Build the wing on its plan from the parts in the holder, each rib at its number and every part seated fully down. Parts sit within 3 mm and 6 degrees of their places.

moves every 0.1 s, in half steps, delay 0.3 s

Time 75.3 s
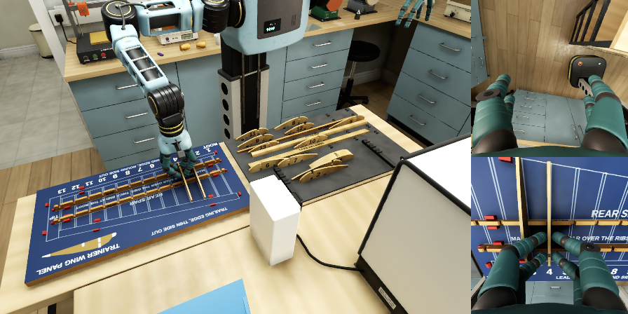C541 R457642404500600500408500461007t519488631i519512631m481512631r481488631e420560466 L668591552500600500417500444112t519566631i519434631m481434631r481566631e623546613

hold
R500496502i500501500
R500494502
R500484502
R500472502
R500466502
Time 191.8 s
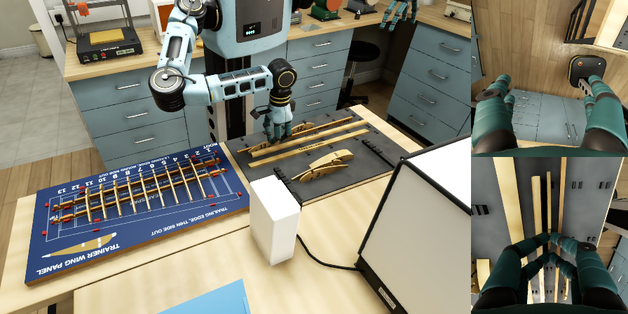C541 R529643440500600500460500592000t518493630i519507631m481504630r481495630e454591427 L650591544500600500417500444112t519566631i519434631m481434631r481566631e605546605

R471448489500488500500
R445462479500478500500
R420478470500470500500
R397492462500466500500
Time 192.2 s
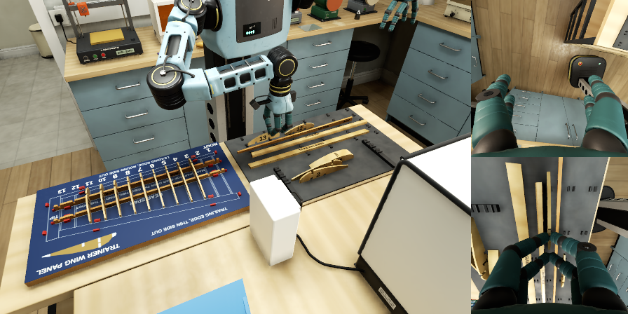C541 R529635440500600500460500592000t518493630i519507631m481504630r481495630e454588426 L650591544500600500417500444112t519566631i519434631m481434631r481566631e605546605

R383498458500464502500
R376500455500464502500
R374500452502464502500
R374498452500464500500
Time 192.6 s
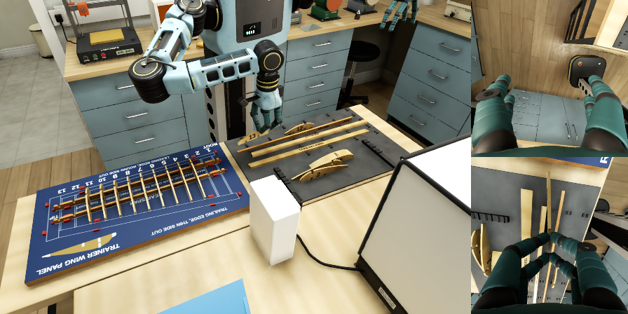C541 R517630436500600500446500584000t518493630i519507631m481504630r481495630e441583427 L650591544499600500417500444112t519566631i519434631m481434631r481566631e605546605

R374498452500464500500
R374498452500462502500
R374498452500462502500
R374500452500462502500
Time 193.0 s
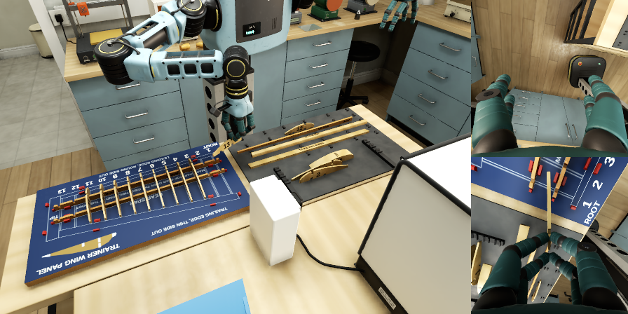C541 R494630426500600500428500569000t518493630i519507631m481504630r481495630e416569440 L650591544500600500417500444112t519566631i519434631m481434631r481566631e605546605

R374500452500464500500
R374498452500464500500e461452573
R372498454498464502500
R372498454498462502500
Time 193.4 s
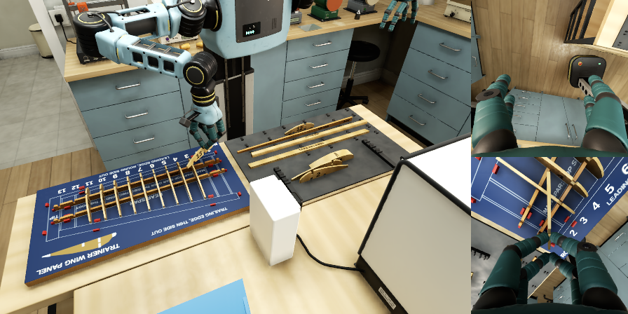C541 R475630419500600501416500554000t518493630i519507631m481504630r481495630e407560450 L650591544500600500417500444112t519566631i519434631m481434631r481566631e605546605

R374500454500462502500
R374500452500462500500
R374500452500462500500
R374498452498462502500
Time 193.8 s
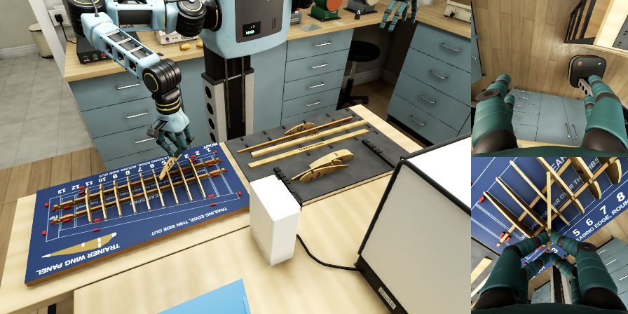C541 R453630411500600500406500535000t518493630i519507631m481504630r481495630e401552462 L650591544500600500417500444112t519566631i519434631m481434631r481566631e605546605

R374498452498464502500
R374498454498464502500e498510502
R374500454500464502500
R376500453500462502500
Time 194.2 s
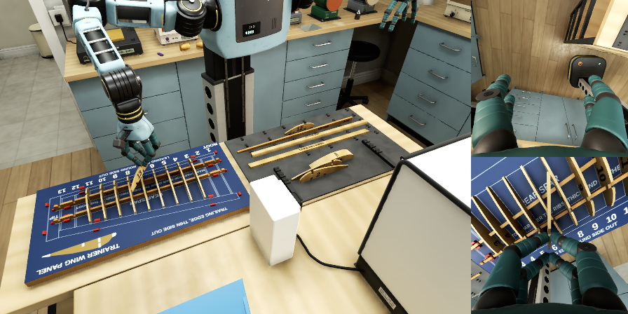C541 R432630402500600501401500513000t518493630i519507631m481504630r481495630e400549467 L650591544500600500417500444112t519566631i519434631m481434631r481566631e605546605

R376500453500462502500
R382500454498462502500
R389500459498462502500
R403500463498466502500
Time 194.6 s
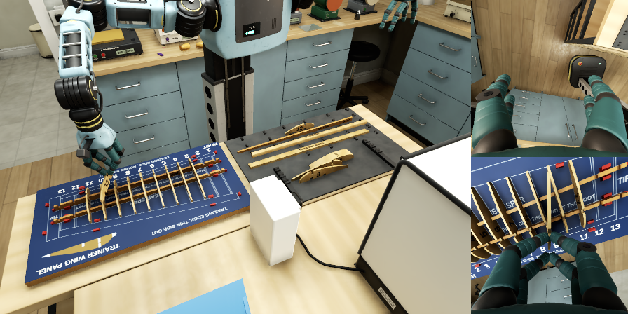C541 R410630394500600501400500492000t518493630i519507631m481504630r481495630e400551466 L650591544500600500417500444112t519566631i519434631m481434631r481566631e605546605

R416500468500472502500
R432506472500480502500
R447516479
R462526485
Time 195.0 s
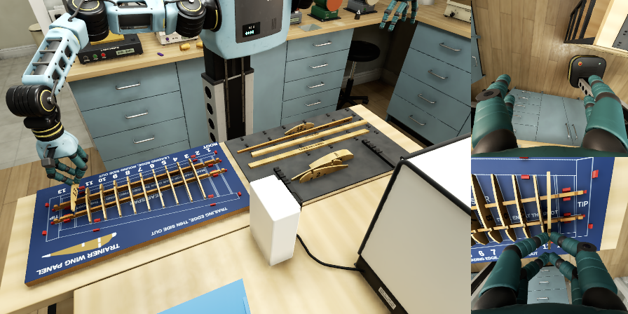C541 R391630387501600500404501470000t518493630i519507631m481504630r481495630e402555460 L650591544500600500417500444112t519566631i519434631m481434631r481566631e605546605

R477532490
R487530494
R494522499
R498512502
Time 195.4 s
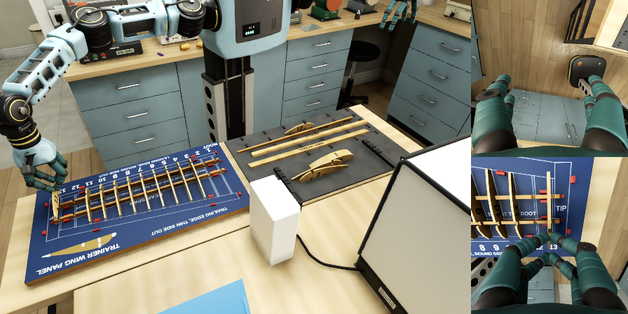C541 R380632383500600500407500462000t518493630i519507631m481504630r481495630e405560453 L650591544500600500417500444112t519566631i519434631m481434631r481566631e605546605

hold
hold
hold
Rt500520489i500468477
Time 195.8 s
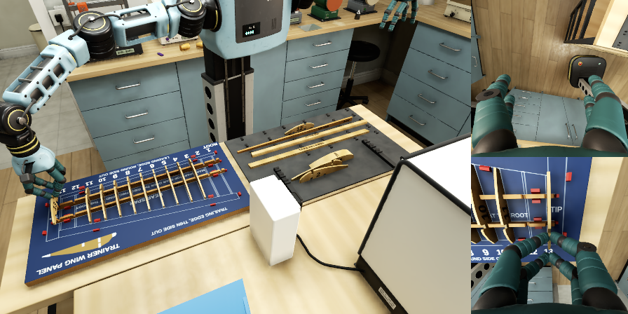C541 R378636382500600500407500462000t518493630i519507631m481504630r481495630e407563450 L650591544500600500417500444112t519566631i519434631m481434631r481566631e605546605

hold
hold
hold
hold
R504498503
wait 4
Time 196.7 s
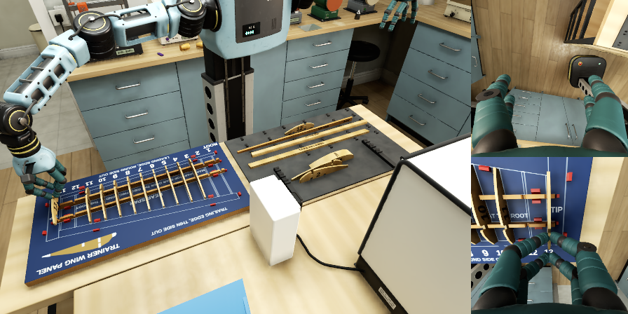C541 R378636382500600500407500462000t518493630i519507631m481504630r481495630e407563450 L650591544500600500417500444112t519566631i519434631m481434631r481566631e605546605

R500502502498498500500
R499506504496496499500
R499508504
R499510504
R500512502498498498500
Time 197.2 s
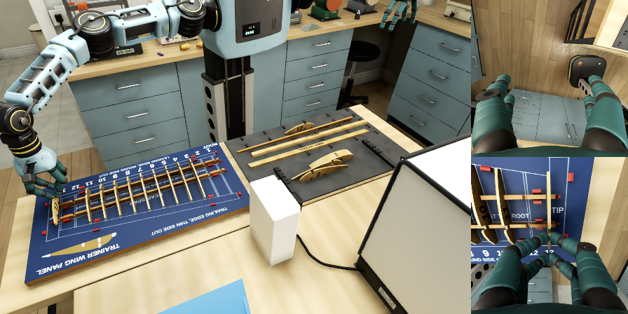C541 R379637382500600500408500462000t518493630i519507631m481504630r481495630e407563451 L650591544500600500417500444112t519566631i519434631m481434631r481566631e605546605

R500512502
R500512502
R500510502
R500510502
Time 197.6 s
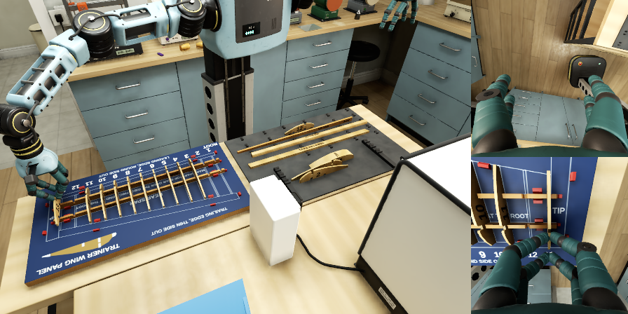C541 R379639382501600498408500460000t518493630i519507631m481504630r481495630e406562451 L650591544500600500417500444112t519566631i519434631m481434631r481566631e605546605

R500512502
R500510502
hold
hold
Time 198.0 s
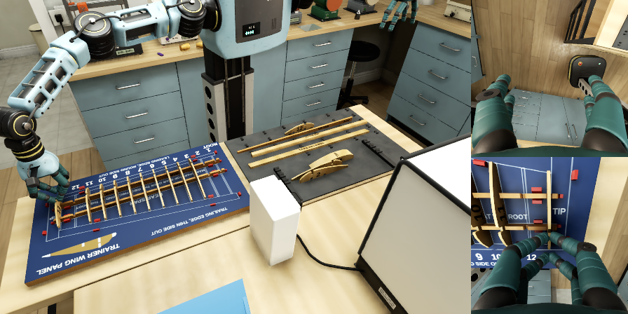C541 R379641382501600498408500460000t518493630i519507631m481504630r481495630e407563450 L650591544500600500417500444112t519566631i519434631m481434631r481566631e605546605

hold
R500500502
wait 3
Rt500517491i500471481m500475483r500525483
Rt500507497i500487494m500489494r500511494
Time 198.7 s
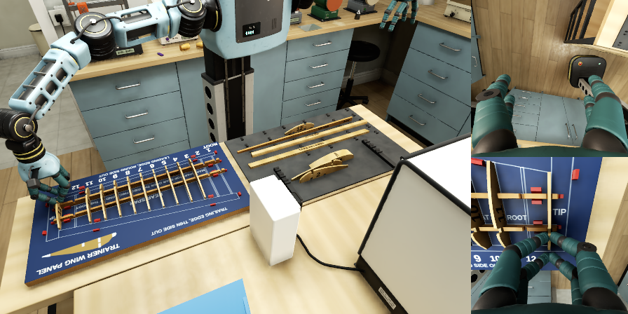C541 R379642382501600498408500460000t518493630i519507631m481505630r481494630e407564450 L650591544500600500417500444112t519566631i519434631m481434631r481566631e605546605

Rt500499500i500501500m500501500r500499500
Rt500497500i500503500m500504500r500496500
Rt500497500i500504500m500505500r500495500
hold
Rm500502500r500498500
Rt500499500i500502500m500503500r500497500
Rt500498501m500503501
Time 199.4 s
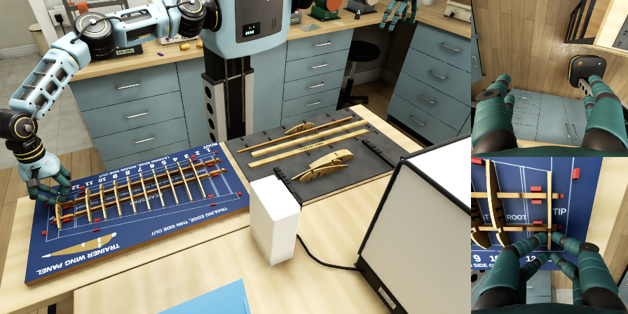C541 R379642382501600498408500460005t518490630i519511631m481509630r481490630e407564450 L650591544500600500417500444112t519566631i519434631m481434631r481566631e605546605

Rm500503501r500498501
R500498502t500498501i500501500
R500494502
R500488502
R500478502
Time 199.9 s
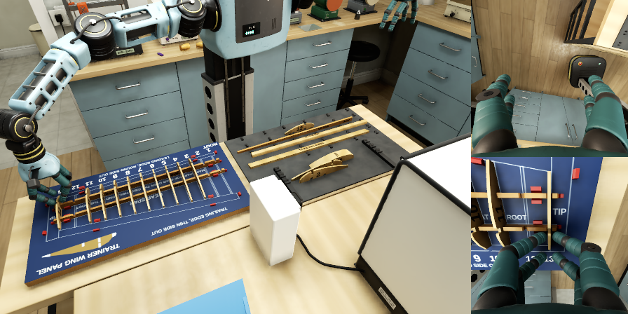C541 R379642382501600498408500460009t518488631i519513631m481513631r481487631e407564450 L650591544500600500417500444112t519566631i519434631m481434631r481566631e605546605

R502468502
R499472504
R500482502
hold
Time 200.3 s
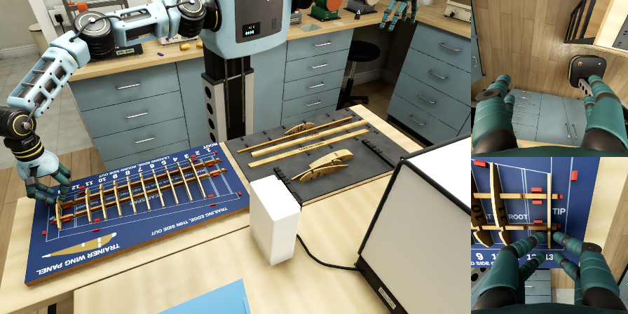C541 R379640382501600498408500460010t518487631i519513631m481513631r481487631e407563450 L650591544500600500417500444112t519566631i519434631m481434631r481566631e605546605

hold
hold
R500488502t500490500i500510500m500510500r500491500
R504478503500502502500t500488500i500512500m500512500r500488500
R521480508500508502500
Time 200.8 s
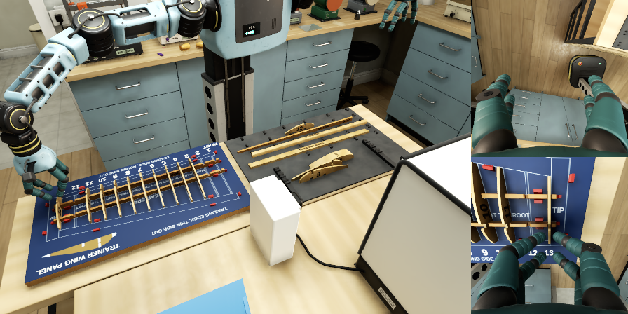C541 R379637382501600498408500460010t518487631i519513631m481513631r481487631e406562451 L650591544500600500417500444112t519566631i519434631m481434631r481566631e605546605

R543488511500514500500
R572494518502522500500
R596496522502526500500
R617498528502528500500
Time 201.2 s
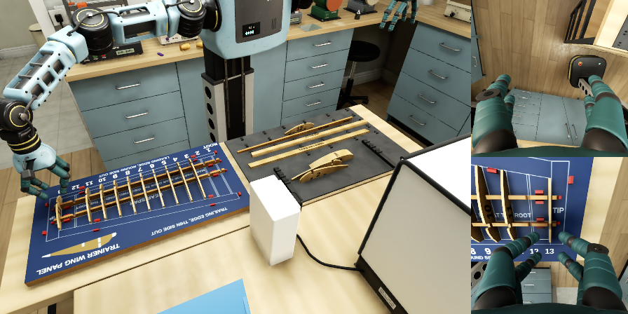C541 R380634382500600498408499461030t518477631i519523631m481522631r481478631e405560453 L650591544500600500417500444112t519566631i519434631m481434631r481566631e605546605

R629498530500528498500
R634498533500530498500
R637498531502530498500e496492511
R636500533502530498500
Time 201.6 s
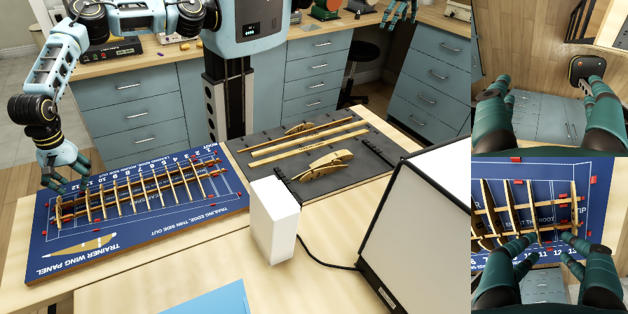C541 R394634385499600499403499474034t518475631i519525631m481525631r481475631e403555458 L650591544500600500417500444112t519566631i519434631m481434631r481566631e605546605

R637500531502530498500
R637500531502530498500
R637500531502528498500
R637500531502528498500
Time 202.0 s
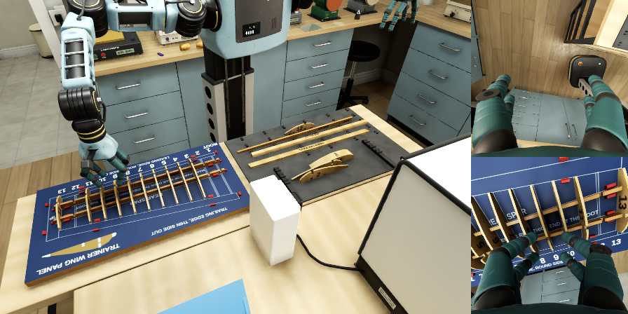C541 R417634390499600499400499492034t518475631i519525631m481525631r481475631e402553461 L650591544500600500417500444112t519566631i519434631m481434631r481566631e605546605

R637500531502530498500
R635500531502530498500
R635498531500530498500
R635498531501530496500
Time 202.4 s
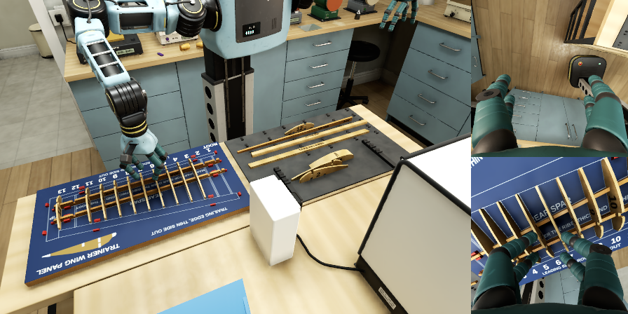C541 R441634395499600500400499509034t518475631i519525631m481525631r481475631e403555457 L650591544500600500417500444112t519566631i519434631m481434631r481566631e605546605

R635498531501530496500
R635500531502530498500
R635500531502530498500
R635500531500530498500e575556438
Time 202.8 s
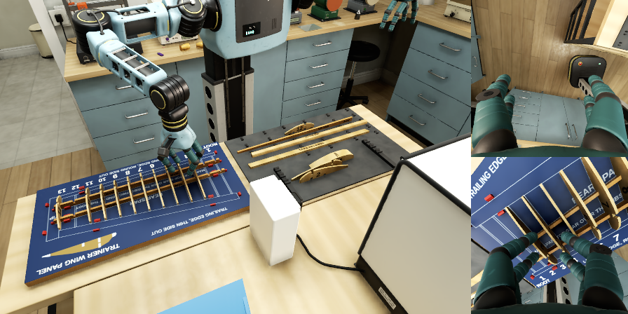C541 R464634401499600501404499526034t518475631i519525631m481525631r481475631e408562449 L650591544500600500417500444112t519566631i519434631m481434631r481566631e605546605

R635498531500530498500e587552440
R633498531500528498500e594550445
R632498533502528498500
R633498531500530498500
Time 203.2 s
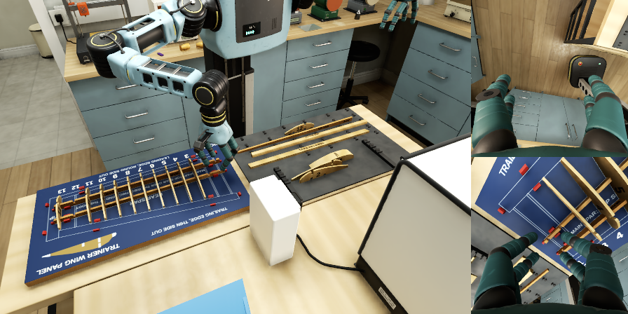C541 R488634406500600502410499543034t518475631i519525631m481525631r481475631e419573438 L650591544500600500417500444112t519566631i519434631m481434631r481566631e605546605

R635498531500530498500
R635498531500530498500
R634500533500528498500
R632500533500528498500
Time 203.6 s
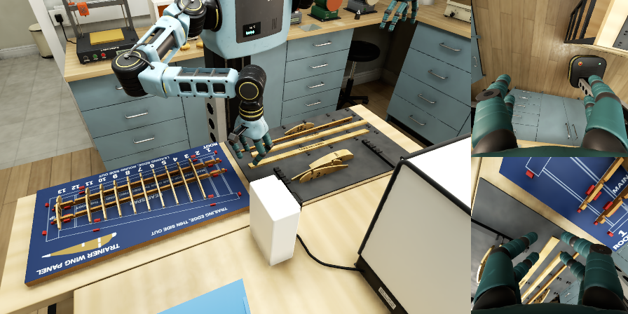C541 R514634411501600503420499560034t518475631i519525631m481525631r481475631e442583427 L650591544500600500417500444112t519566631i519434631m481434631r481566631e605546605

R632500533501530496500
R633498531501530496500
R633500531501530496500
R633498531498528498500
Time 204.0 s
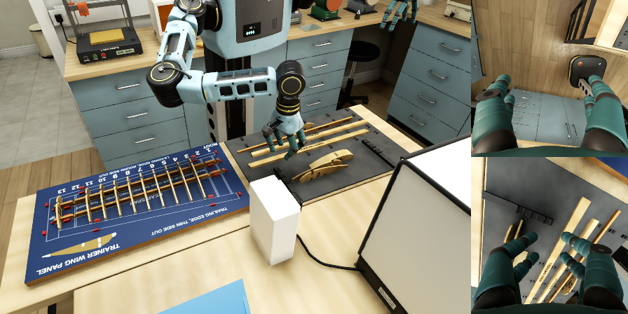C541 R534634416501600503430498571034t518475631i519525631m481525631r481475631e458586425 L650591544500600500417500444112t519566631i519434631m481434631r481566631e605546605

R631500530498528498500
R623498527498530498500
R611500525499530496500
R596500522499524496500
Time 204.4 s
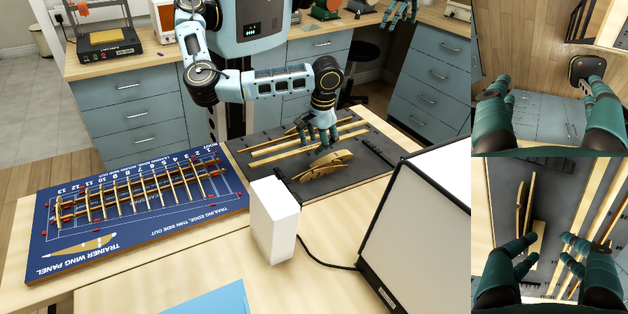C541 R558634421503600504443498582034t518475631i519525631m481525631r481475631e481587427 L650591544500600500417500444112t519566631i519434631m481434631r481566631e605546605

R580500518499518496500
R563510513
R547518508498506498500
R532522505
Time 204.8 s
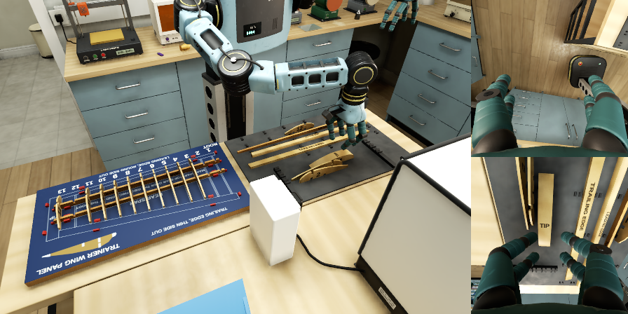C541 R578634426503600503458499591034t518475631i519525631m481525631r481475631e500584435 L650591544500600500417500444112t519566631i519434631m481434631r481566631e605546605

R518516503
R508508501
hold
hold
